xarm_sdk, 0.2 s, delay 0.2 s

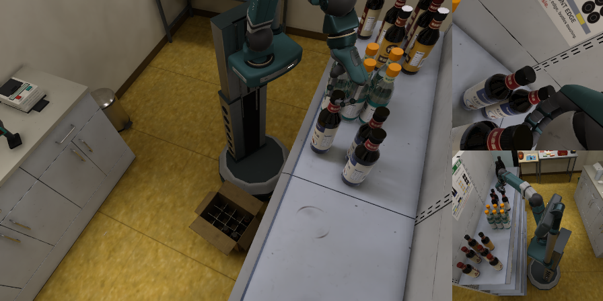R 587 -125 1515, -9 -29 -95, 97 19 -14, 21, tips 14 29 124, 20 69 126, 4 60 123. Base. Camera 900 -599 2104, -49 21 -85, 53 84 -10
arm.set_servo_cartesian([586.6, -125.3, 1514.6, -171.4, 15.5, 103.3])
arm.set_gripper_position(183)
arm.move_thumb(13.9, 29.1, 123.7)
arm.move_index(19.9, 69.4, 125.5)
arm.move_middle(3.9, 60.0, 122.6)
base.move(0.0, 0.0, 0.0)

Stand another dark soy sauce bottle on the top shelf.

arm.set_servo_cartesian([612.4, -105.5, 1515.2, -171.3, 15.5, 105.5])
arm.set_gripper_position(43)
arm.move_thumb(16.3, 54.3, 114.6)
arm.move_index(20.3, 43.9, 116.6)
arm.move_middle(4.1, 57.3, 121.6)
